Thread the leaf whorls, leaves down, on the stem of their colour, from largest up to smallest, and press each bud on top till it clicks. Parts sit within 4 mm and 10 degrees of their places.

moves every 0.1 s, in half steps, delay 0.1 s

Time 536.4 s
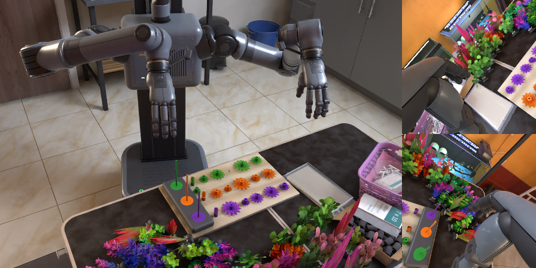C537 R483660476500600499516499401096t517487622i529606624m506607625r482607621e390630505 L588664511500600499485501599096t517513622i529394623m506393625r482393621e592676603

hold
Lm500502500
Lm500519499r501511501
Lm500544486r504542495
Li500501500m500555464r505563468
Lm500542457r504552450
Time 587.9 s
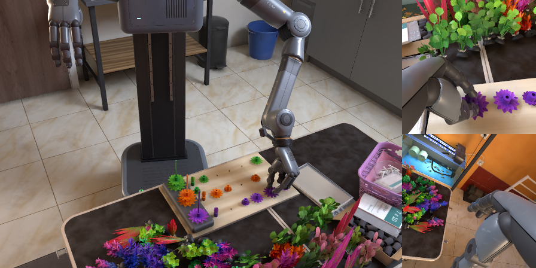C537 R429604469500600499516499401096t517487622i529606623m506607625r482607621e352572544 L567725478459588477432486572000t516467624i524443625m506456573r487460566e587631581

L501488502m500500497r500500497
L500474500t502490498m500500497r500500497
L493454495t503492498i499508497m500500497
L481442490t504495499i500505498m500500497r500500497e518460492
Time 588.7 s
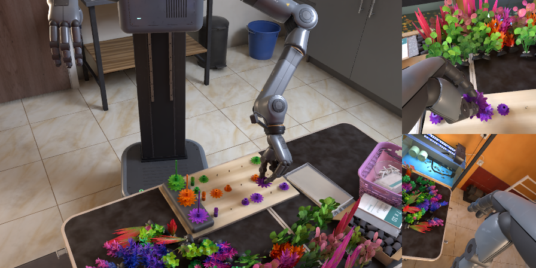C537 R429604469500600499516499401096t517487622i529606623m506607625r482607621e352572544 L555708473459588477431487572000t516465624i525442625m506456567r487459560e590623578

L412452457e483508452
L412456457
L412456457
L411458458
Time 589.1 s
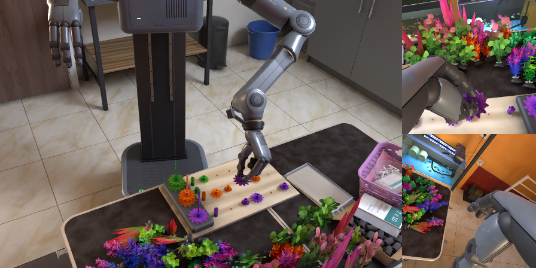C537 R429604469500600499516499401096t517487622i529606623m506607625r482607621e352572544 L536698464459588478432486572000t517465624i524442625m506456568r487459561e586625567

L411462458e460514440
L415468458e457510439
L432476467e462510452
L453484478e474508469
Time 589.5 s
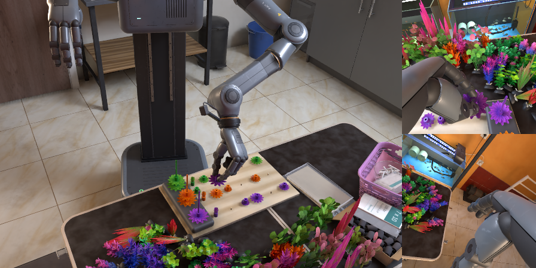C537 R429604469500600499516499401096t517487622i529606623m506607625r482607621e352572544 L518691455459588478432486572000t517465624i525442625m506456568r487459561e578628555

L477490487
hold
hold
hold
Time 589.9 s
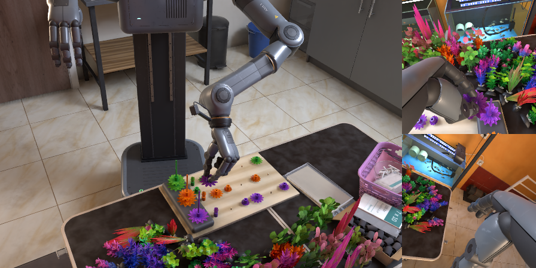C537 R429604469500600499516499401096t517487622i529606623m506607625r482607621e352572544 L513689453459588478432486572000t517465624i524442625m506456568r487459561e574629550

L483502482
L467504466
L468504467
L479506479
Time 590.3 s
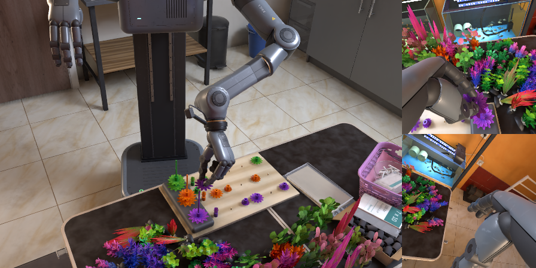C537 R429604469500600499516499401096t517487622i529606623m506607625r482607621e352572544 L509690449459588478432486572000t517465624i524442625m506456568r487459561e570630547

L490508490
L498510496
L500512500
L501512502
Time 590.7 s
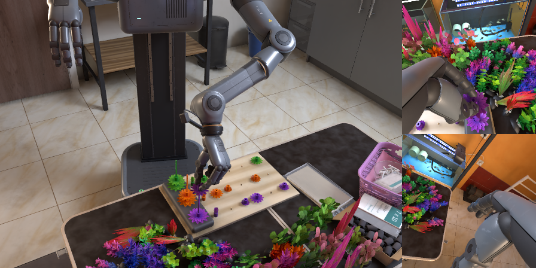C537 R429604469500600499516499401096t517487622i529606623m506607625r482607621e352572544 L507691446459588478432486572000t517465624i524442625m506456568r487459561e567632545

L501508502
hold
hold
L500500500
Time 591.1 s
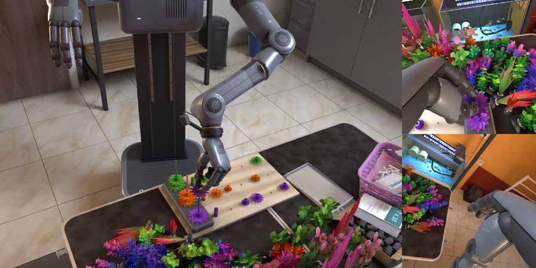C537 R429604469500600499516499401096t517487622i529606623m506607625r482607621e352572544 L507693447459588478432486572000t517465624i524442625m506456568r487459561e567632545

L500504500
L498522501
L500544500e488512500
L500568500e480520502
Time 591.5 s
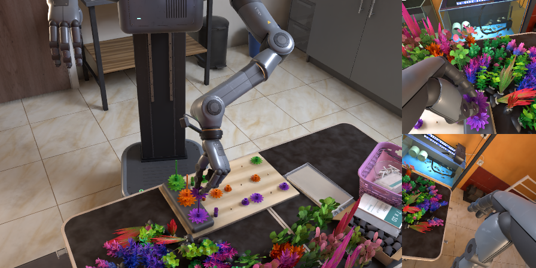C537 R429604469500600499516499401096t517487622i529606623m506607625r482607621e352572544 L507696447459588478432486572000t517465624i524442625m506456568r487459561e566633545

L500578500e472526504
L501570502e472526504
L500552500t501495499i500504499e479520503
L500528500t500498500i500501500
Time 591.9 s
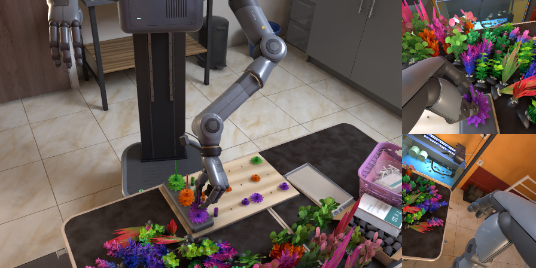C537 R429604469500600499516499401096t517487622i529606623m506607625r482607621e352572544 L507711447459588478432486572000t517466624i524442625m506456568r487459561e561638545

L501510502t500501500i500499500
Lt500502500i500499500
L500500500t500502500i500498500
Lt500503500i500498500
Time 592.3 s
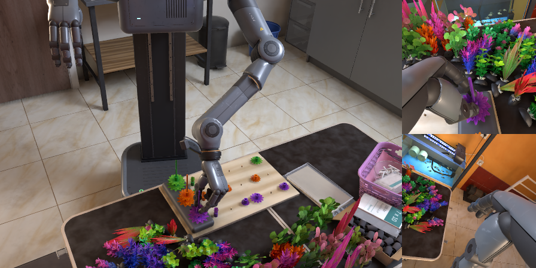C537 R429604469500600499516499401096t517487622i529606623m506607625r482607621e352572544 L507714447459588478432486572002t516467624i525440625m506456568r487459561e559640546

Li500498500
hold
L510496506
L527492515
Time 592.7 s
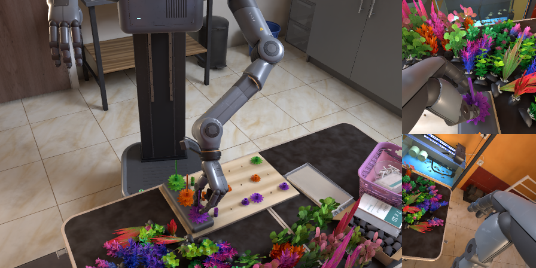C537 R429604469500600499516499401096t517487622i529606623m506607625r482607621e352572544 L507714447459588478432486572006t516470624i525438625m506456568r487459561e559640546

L544492535t501500500m500500503r500501503
L560494558m500500505r500501504e564486549
L565498576m500500505r500501504e571482563
L562500584t500499500r500500503e566482571
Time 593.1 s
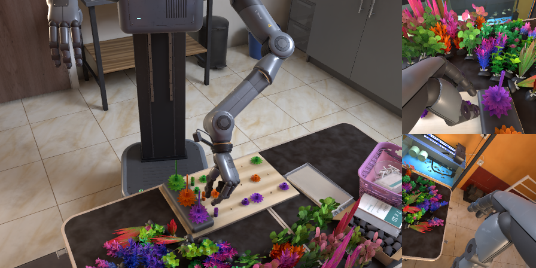C537 R429604469500600499516499401096t517487622i529606623m506607625r482607621e352572544 L518712456459588477431487572006t517470624i525438625m506457572r487460564e568638553

L560504588m500500502r500500502e559480575
L558506589e553476576
L555508588r500500501e548472574
L554508589e542470575
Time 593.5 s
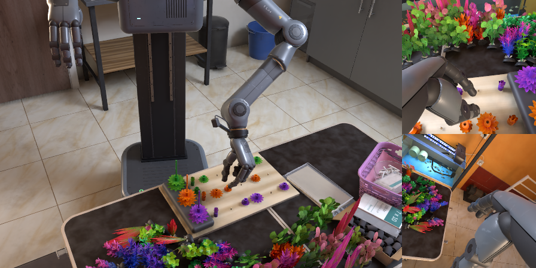C537 R429604469500600499516499401096t517487622i529606623m506607625r482607621e352572544 L531713475459588477431487572005t517469624i525438625m506457575r487460566e582633568

L555508591e537466575
L555508591e533460573
L555510588e527458570
L556512590e522456568
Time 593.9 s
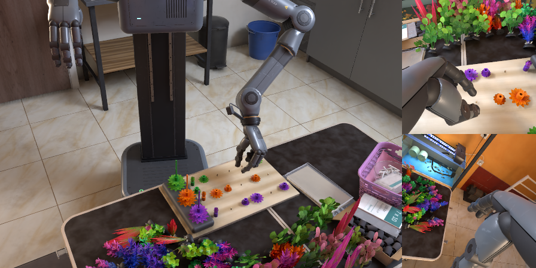C537 R429604469500600499516499401096t517487622i529606623m506607625r482607621e352572544 L543714494459588477432486572005t517469624i525438625m506457575r487460567e590626585

L554512589e516458566
L553516587e511462562
L546518575e506470552
L533516555e501484538
